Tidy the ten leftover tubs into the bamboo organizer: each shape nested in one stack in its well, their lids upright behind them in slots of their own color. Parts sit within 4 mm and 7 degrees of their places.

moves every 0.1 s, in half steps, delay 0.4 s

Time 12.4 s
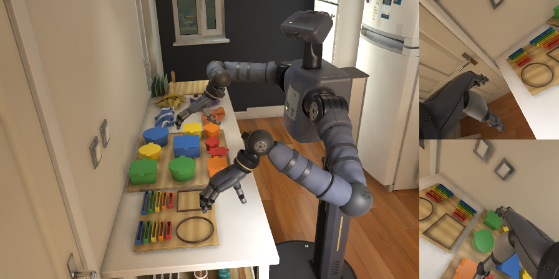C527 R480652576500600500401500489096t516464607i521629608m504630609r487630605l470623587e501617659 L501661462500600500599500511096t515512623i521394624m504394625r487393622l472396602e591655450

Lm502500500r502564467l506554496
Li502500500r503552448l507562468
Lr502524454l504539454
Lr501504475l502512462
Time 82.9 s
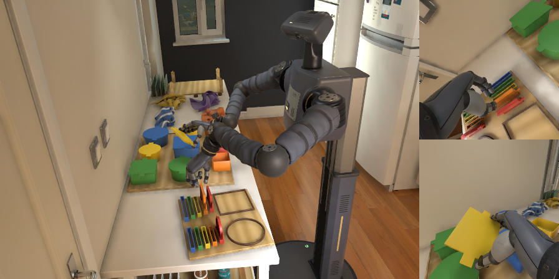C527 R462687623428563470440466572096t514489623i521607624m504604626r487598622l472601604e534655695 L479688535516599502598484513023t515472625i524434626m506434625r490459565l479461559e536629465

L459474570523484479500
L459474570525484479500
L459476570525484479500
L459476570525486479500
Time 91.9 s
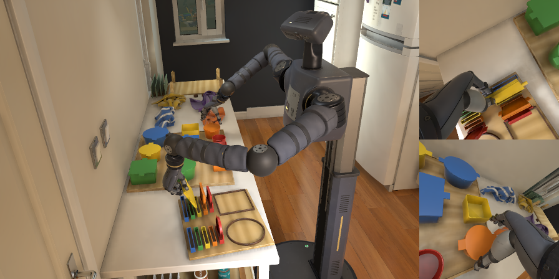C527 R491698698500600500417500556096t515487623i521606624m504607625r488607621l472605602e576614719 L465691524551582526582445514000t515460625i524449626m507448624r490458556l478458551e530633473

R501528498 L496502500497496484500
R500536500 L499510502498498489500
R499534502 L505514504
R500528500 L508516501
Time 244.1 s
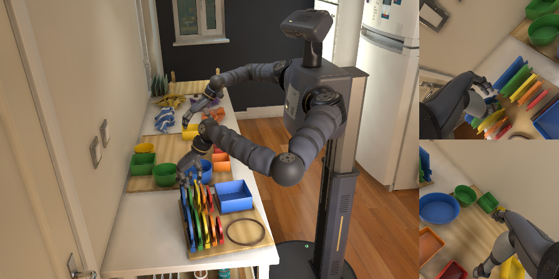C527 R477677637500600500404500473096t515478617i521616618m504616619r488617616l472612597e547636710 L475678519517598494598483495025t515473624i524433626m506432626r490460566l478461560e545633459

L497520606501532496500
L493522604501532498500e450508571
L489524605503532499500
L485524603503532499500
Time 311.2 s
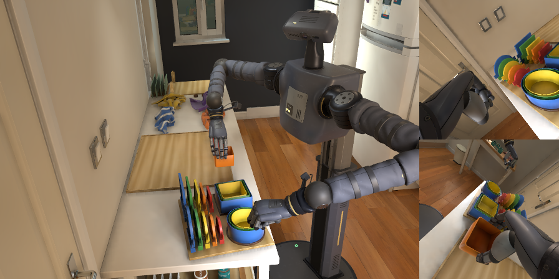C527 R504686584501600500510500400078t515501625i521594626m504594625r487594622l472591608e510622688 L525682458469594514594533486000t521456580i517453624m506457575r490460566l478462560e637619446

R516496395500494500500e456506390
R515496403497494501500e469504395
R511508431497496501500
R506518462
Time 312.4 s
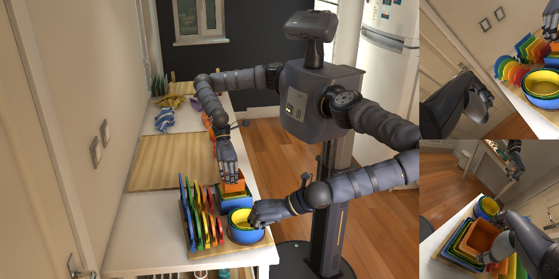C527 R510688542500600500519500402078t515501625i521594626m504594625r487594622l472591608e485627642 L525682458469594514594533486000t521456580i517453624m506457575r490460566l478462560e637619446

R506544502499500508500
R502530501
R500514500
R500504500t499510500i500496500m500496500l500499501
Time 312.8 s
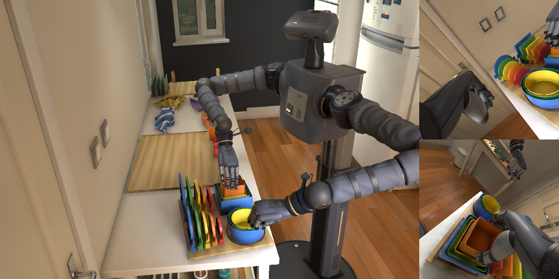C527 R510696542494600495518496402078t515501625i521594626m504594625r487594622l472591608e486633643 L525682458469594514594533486000t521456580i517453624m506457575r490460566l478462560e637619446

Rt500503500i500499500m500499500r500499500l500500501
Rt500499500i500501500m500501500r500501500l500501500
R500500500t500498500i500502500m500502500r500503500l500502499
Rt500497501i500503501m500504500r500504500l500504498
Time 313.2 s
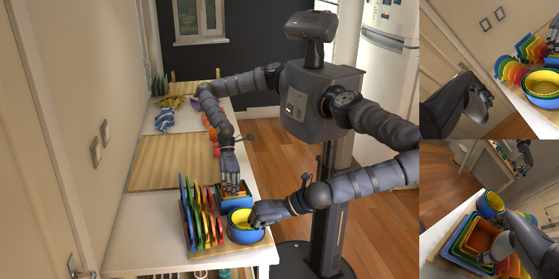C527 R511701542492599494518496402078t515501625i521594626m504594625r487594622l472591608e487637643 L525682458469594514594533486000t521456580i517453624m506457575r490460566l478462560e637619446

Ri500503500
Rt500498500i500501500m500503500r500503500l499507497
Rt500498500l500507497
Ri500503499l499507497
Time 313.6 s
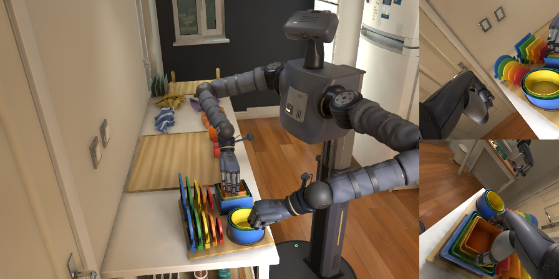C527 R511701542492599494518496402083t515498625i521596626m504596625r487596622l472591608e487637643 L525682458469594514594533486000t521456580i517453624m506457575r490460566l478462560e637619446

Ri500506498r500501500l499506497
R500496500
R499474502501500496500
R495452507501500492500t500496499i500508498m500505500r500504500l499506497
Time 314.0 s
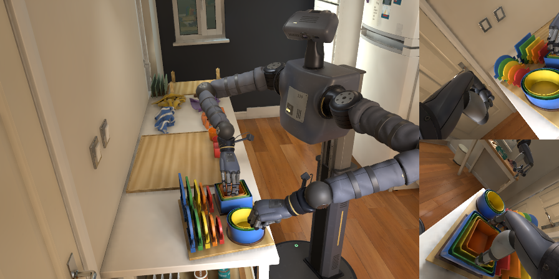C527 R511701542492599494518496402087t515495625i521594627m504599626r487600622l473595607e487637643 L525682458469594514594533486000t521456580i517453624m506457575r490460566l478462560e637619446

R484454532502496490500
R473468562503490493500t500496499e509454563
R462486584501488496500e520462584
R458498595501488498500
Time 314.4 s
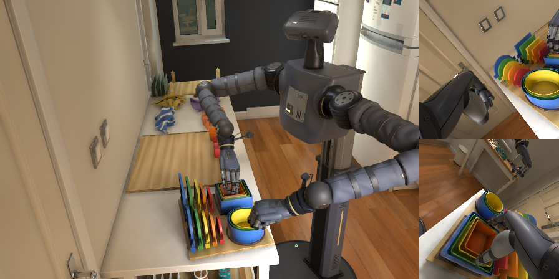C527 R511698542493600495518496402088t515494625i521596627m504599626r487600622l473597606e487636643 L525682458469594514594533486000t521456580i517453624m506457575r490460566l478462560e637619446

R461504599503488499500
R466504598502488501500
R471506600502486501500
R477506602502486501500
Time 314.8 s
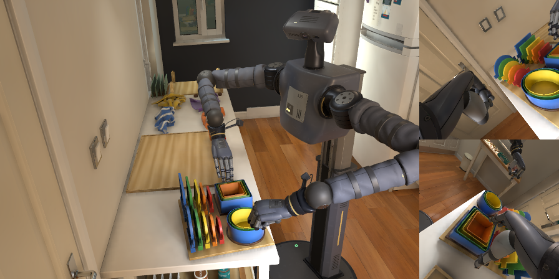C527 R504692556498600496524496403096t515490624i521603625m504604626r487604622l472603603e489627656 L525682458469594514594533486000t521456580i517453624m506457575r490460566l478462560e637619446

R483506603503486499500
R489506605503486499500
R495506605502486501500
R500504604502486501500
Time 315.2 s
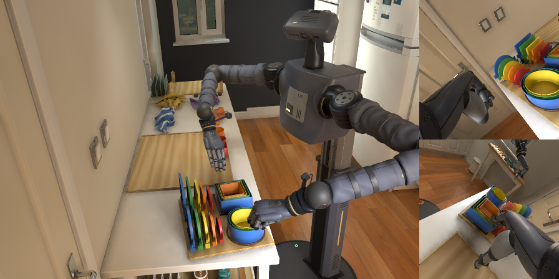C527 R497693578498600496533497406096t515490624i521603625m504604626r487604622l472603603e499626675 L525682458469594514594533486000t521456580i517453624m506457575r490460566l478462560e637619446

R502504603503486499500
R502504603503486499500
R501506605502486501500
R501506605502486501500
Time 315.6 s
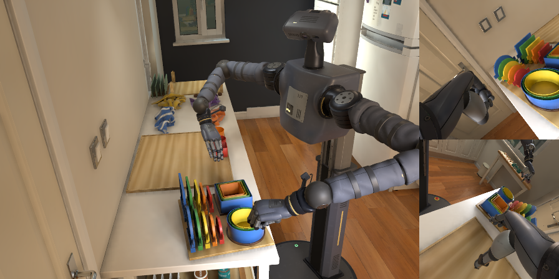C527 R495694601499600497543498410096t515490624i521603625m504604626r487604622l472603603e512625690 L525682458469594514594533486000t521456580i517453624m506457575r490460566l478462560e637619446

R501506605503486499500
R501506605503486499500
R500506603502488501500
R500504603502488501500e539494517
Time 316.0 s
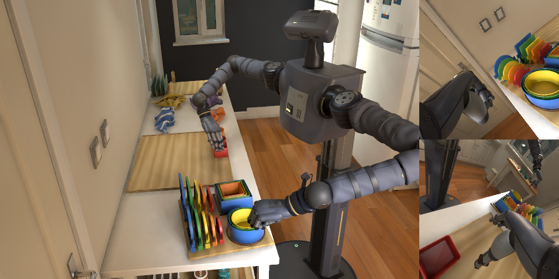C527 R495695624499600497552498414096t515490624i521603625m504604626r487604622l472603603e526622700 L525682458469594514594533486000t521456580i517453624m506457575r490460566l478462560e637619446

R501504605503486499500e534498513
R501504605503486499500e529498509 Le502502501
R502506603503486499500e522494508
R502506603502486501500e517494506
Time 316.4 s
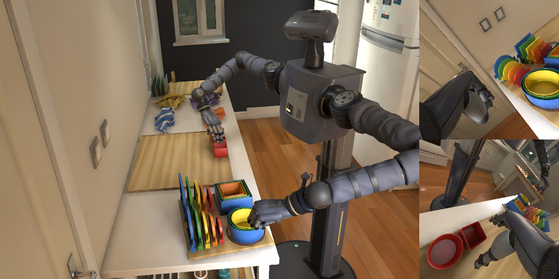C527 R496696647499600498560499420096t515490624i521603625m504604626r487604622l472603603e536618705 L525682458469594514594533486000t521456580i517453624m506457575r490460566l478462560e637619446

R501506601502488501500e511498504
R501506594503488499500
R501504573503490499500
R501502549502494501500
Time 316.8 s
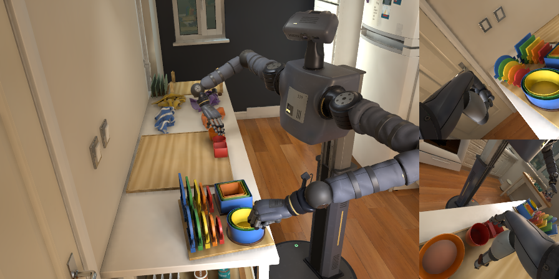C527 R496697670500600499568499427096t515490624i521603625m504604626r487604622l472603603e543617707 L525682458469594514594533486000t521456580i517453624m506457575r490460566l478462560e637620446

R500500523
R500500506
hold
hold
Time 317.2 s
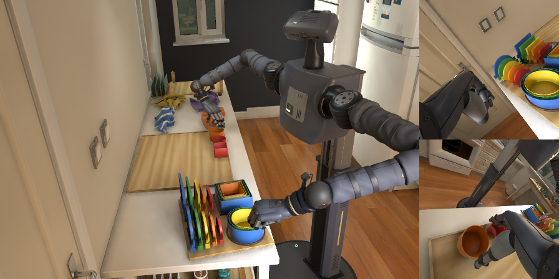C527 R496698688500600499573499432096t515490624i521603625m504604626r487604622l472603603e545617708 L525682458469594514594533486000t521456580i517453624m506457575r490460566l478462560e637619446

hold
hold
hold
R501500498
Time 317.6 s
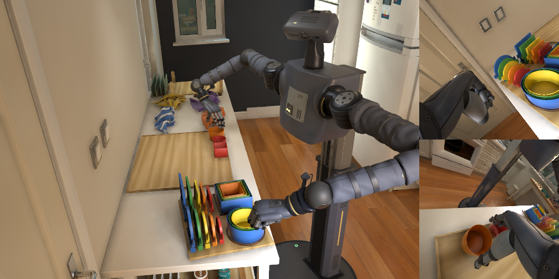C527 R496698690500600500574500432096t515490624i521603625m504604626r487604622l472603603e545617708 L525682458469594514594533486000t521456580i517453624m506457575r490460566l478462560e637619446

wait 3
R500514500 L497504525500504500500
R500528500 L493510553500508500500
R500534500 L490514578500512500500
R499534502 L489516592500516500500
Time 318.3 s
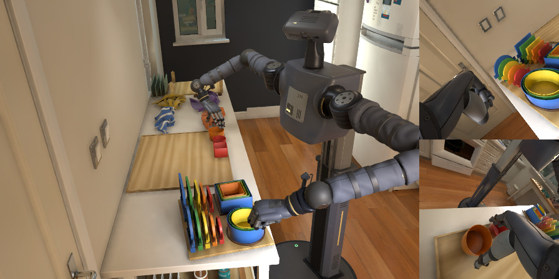C527 R496698690500600500574500432096t515490624i521603625m504604626r487604622l472603603e545617708 L525682458469594514594533486000t521456580i517453624m506457575r490460566l478462560e637619446

R499530502 L490518596500518500500
R500524500t500506501i500497501m500496500r500496500l500497502 L489518598500518500500
R500514500i500489501m500489500r500489500l501491504 L489518598500518500500e450522490
Rt500506500i500489500m500489500 L491518599500518500500e447528493
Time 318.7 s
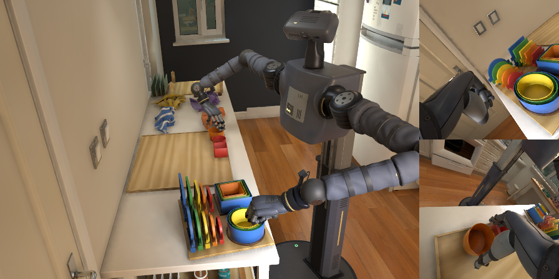C527 R496703690500600500574500432096t515490624i521603625m504604626r487604622l472603603e543617707 L524684468470594516593533481000t521456580i517453624m506457575r490460566l478462560e635621446

Rt500504500i500498499m500496500r500495500l500498501 L489516598500518500500e446536495
Rt500501500i500504499r500497500l500498501 L491520599500516500500e443542498
Rt500506502i500501501m500501500 L489518598500516500500e439550503
Rt500510502i500496502m500497500 L489518598502518501500e437554509
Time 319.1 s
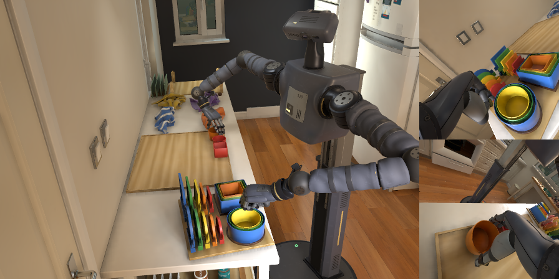C527 R496708690500600500574500432090t515495625i521599626m504600626r487600622l472600605e540618707 L522688489473594520589532469000t521456580i517453624m506457575r490460566l478462560e626626443

Rt500515501i500492501m500495500r500498500l500497501 L490518596500518500500e433556514
Rt500513501m500494500l500498501 L488518596500518500500e431556519
Rt500511501 L489516594500516500500e431554524
Ri500493501 L491518586499514502500
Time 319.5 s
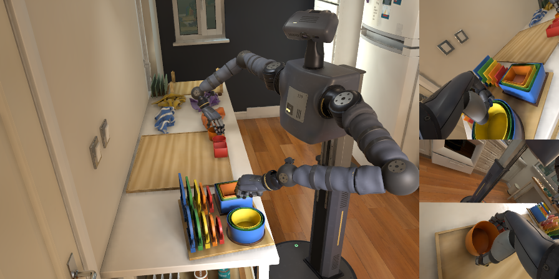C527 R496709690500600500574500432085t515496625i521598625m504596626r487593622l473595607e540618707 L519692511476594523585532458000t521456580i517453624m506457575r490460566l478462560e613635443

Rt500511501 L495530560500510500500
L498538533500506500500
L501538520502504501500
L504530517502504501500
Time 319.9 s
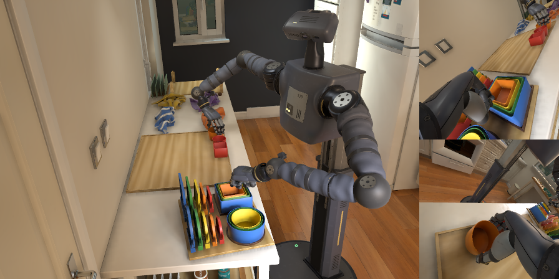C527 R496708690500600500574500432082t515499625i521597625m504595626r487591622l473593608e540618707 L517695532479594526578532447000t521456580i517453624m506457575r490460566l478462560e598647447

L508516514500502500500
L512504509
L514500507
L515500506
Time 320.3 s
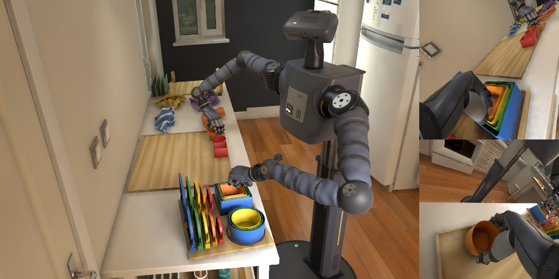C527 R496708690500600500574500432082t515499625i521596626m504595625r487591622l473592608e540618707 L516703542480594528575533443000t521456580i517453624m506457575r490460566l478462560e592655452

L509500503
hold
L496500499
L493496495
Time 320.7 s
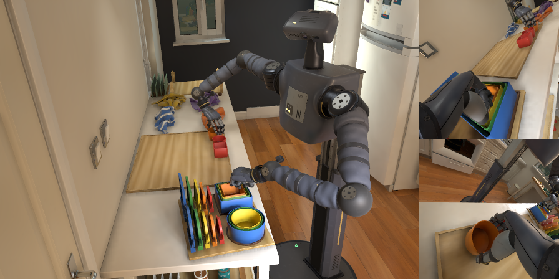C527 R496709690500600500574500432082t515499625i521596626m504595625r487591622l473592608e540618707 L518705545480594528574533442000t521456580i517453624m506457575r490460566l478462560e593658453

L495476496
L499454491500498500500
L502446465500494500500
L505454436500490500500
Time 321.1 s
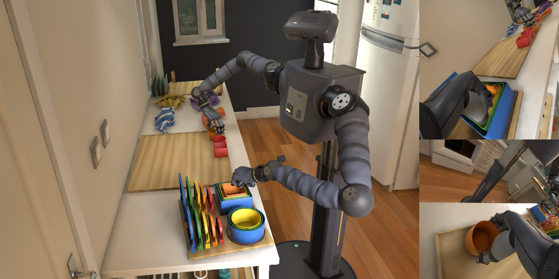C527 R496708690500600500574500432082t515499625i521596626m504595625r487591622l473592608e540618707 L519705545480594528575533442000t521456580i517453624m506457575r490460566l478462560e594658453

L506462415500486500500
L509470407500484500500
L510472405500484500500
L508472405500484500500
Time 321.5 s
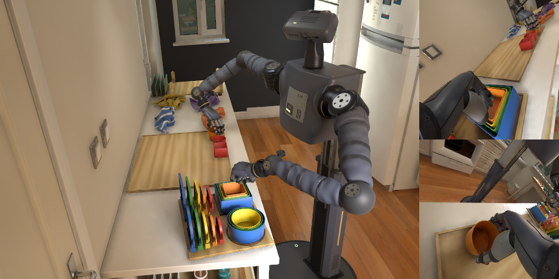C527 R496709690500600500574500432082t515499625i521596626m504595625r487591622l473592608e540618707 L519697541480594527576533443000t521456580i517453624m506457575r490460566l478462560e595653450

L506474404500482500500
L507474402500482500500
L508474403500484500500
L508474403500484500500
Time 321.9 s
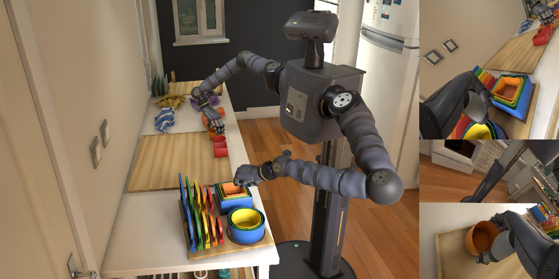C527 R496708690500600500574500432082t515499625i521596626m504595625r487591622l473592608e540618707 L520690522477594525582533452000t521456580i517453624m506457575r490460566l478462560e609640444

L508476405500484500500
L506478404500482500500
L507488402500482500500
L509498401500484500500
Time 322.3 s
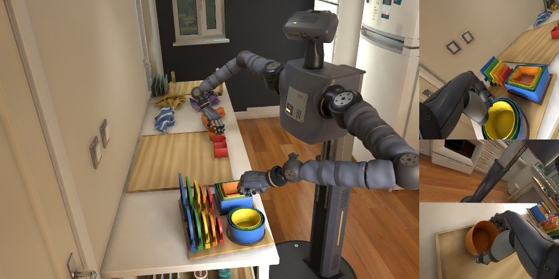C527 R496709690500600500574500432082t515499625i521596626m504595625r487591622l473592608e540618707 L522684501473594522587533463000t521456580i517453624m506457575r490460566l478462560e623628443

L508506405500484500500
L507510413500484500500
L505512434498488499500
L504510455498492499500
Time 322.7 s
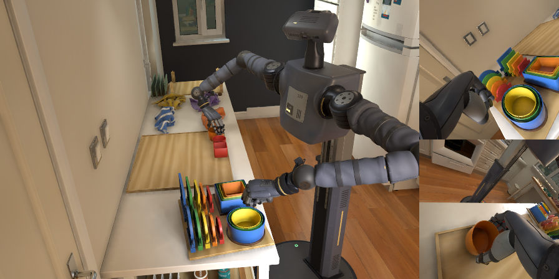C527 R496709690500600500574500432082t515499625i521596626m504595625r487591622l473592608e540618707 L523679479471594518591533475000t521456580i517453624m506457575r490460566l478462560e633621445

L503506475
hold
hold
hold
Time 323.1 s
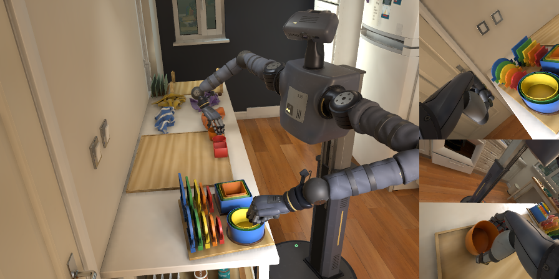C527 R496708690500600500574500432082t515499625i521596626m504595625r487591622l473592608e540618707 L525681461469594515593533485000t521456580i517453624m506457575r490460566l478462560e637619446

hold
R501472498 L495504524500504500500
R501442498 L487508551500508500500
R500424500 L484512573500514500500
R502420501 L481516585500516500500
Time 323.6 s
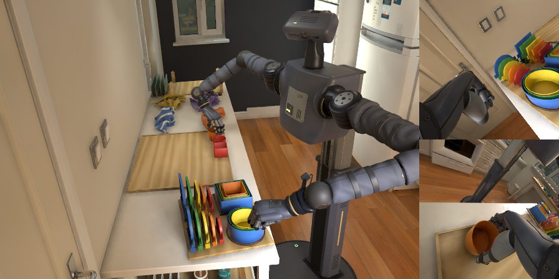C527 R496708690500600500574500432082t515499625i521596626m504595625r487591622l473592608e540618707 L525682458469594514593533486000t521456580i517453624m506457575r490460566l478462560e637619446

R501432503 L479520590500516500500
R499452502 L478520594500518500500e451522488
R498476499 L478518594500518500500
R498492499 L476514593500518500500
